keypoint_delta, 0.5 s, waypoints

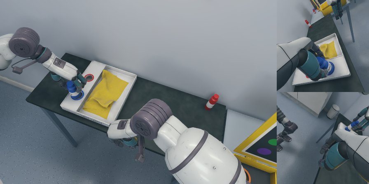R -14 683 211, 19 98 -8, -91 20 37, 21, tips 21 37 153, 30 79 155, 6 79 155. L -265 681 461, 1 100 -1, -99 1 13, 33, tips 21 -32 153, 30 -87 154, 5 -84 154. Base. Camera 777, 4 84 55, 100 -4 0

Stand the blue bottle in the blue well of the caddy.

R500500500504499498496501501t500499499i500501500m500500500 L500504500514500499486500502t501483496i500512497m500504498 B500501500
